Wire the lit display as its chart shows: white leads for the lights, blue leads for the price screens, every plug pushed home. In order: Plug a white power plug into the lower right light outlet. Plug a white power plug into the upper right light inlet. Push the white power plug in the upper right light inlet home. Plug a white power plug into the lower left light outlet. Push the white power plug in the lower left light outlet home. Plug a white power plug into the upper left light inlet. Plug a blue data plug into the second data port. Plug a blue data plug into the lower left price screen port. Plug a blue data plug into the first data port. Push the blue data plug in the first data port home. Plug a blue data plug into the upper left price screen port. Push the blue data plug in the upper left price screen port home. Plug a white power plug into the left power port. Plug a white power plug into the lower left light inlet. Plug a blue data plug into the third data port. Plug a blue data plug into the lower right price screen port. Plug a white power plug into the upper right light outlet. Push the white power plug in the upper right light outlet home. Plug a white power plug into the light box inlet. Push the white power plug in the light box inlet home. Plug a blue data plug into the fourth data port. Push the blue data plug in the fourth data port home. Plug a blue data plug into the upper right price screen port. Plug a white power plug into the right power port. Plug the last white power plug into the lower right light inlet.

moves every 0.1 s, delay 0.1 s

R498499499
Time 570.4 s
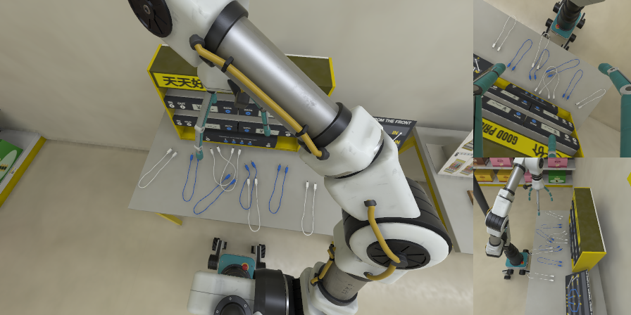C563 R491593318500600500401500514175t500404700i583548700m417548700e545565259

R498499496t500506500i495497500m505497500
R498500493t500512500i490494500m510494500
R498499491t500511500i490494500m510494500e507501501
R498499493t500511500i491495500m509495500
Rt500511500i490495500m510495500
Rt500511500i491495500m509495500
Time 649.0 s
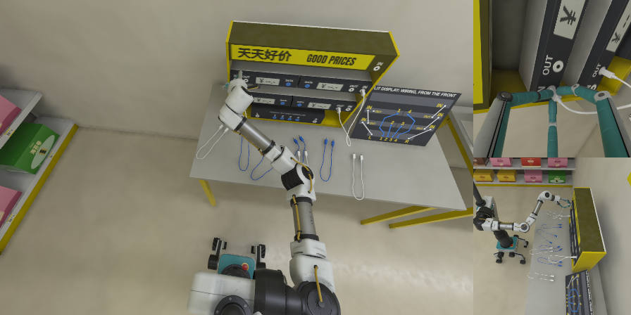C563 R496662435495549587468582452011t500495697i512509699m487509699e554671314

R494497464500500499500t500479502i512506500m486507500
R493498458498500496500t500482501i511505500m489505500e506511497
R492499456495500492500i505502500m496502500
R492498460492499488500t500498500i500499500m501499500
R492498466490499485500
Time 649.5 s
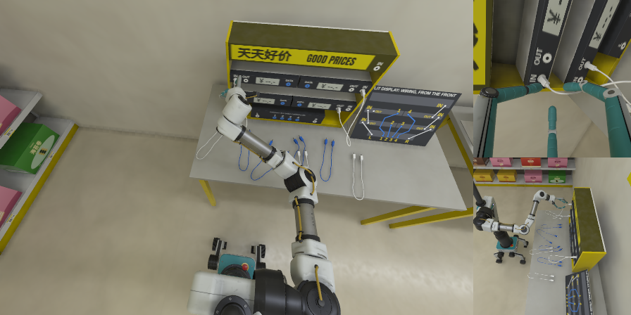C563 R494662419497552586473582450044t500473699i525515699m475515699e557674313

R494497473490500484500
R494498478491500486500
R495498483493500489500
R497499487495500492500
R497499492496500495500
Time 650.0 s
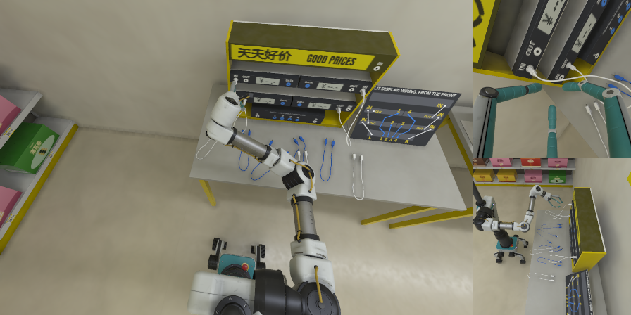C563 R492662409508561579489579440042t500473699i524514699m476514699e553667314

R498499496498500497500
hold
hold
B499500500
B493494500
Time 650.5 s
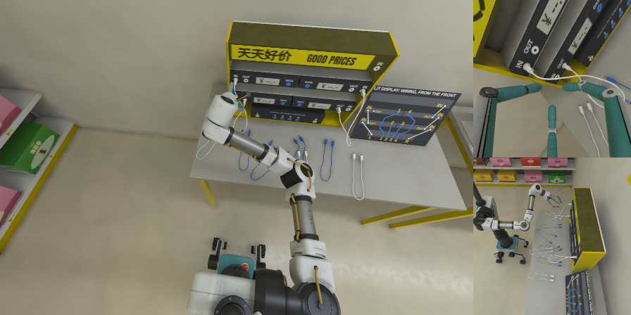C563 R492662408510563577492578438042t500473699i524514699m476514699e552666314

B483483500
B473472500
B469467500
B471470500
B479480500
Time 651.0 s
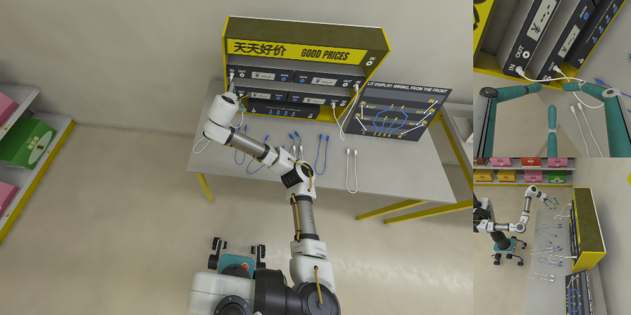C563 R494662408510563577492578438042t500473699i524514699m476514699e556666313

B491493500
hold
hold
R494499499
hold
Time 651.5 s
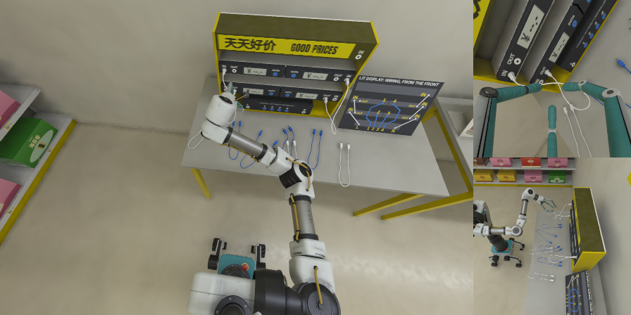C563 R491663408510563577492578437042t500473699i524514699m476514699e550666315

hold
hold
hold
hold
hold
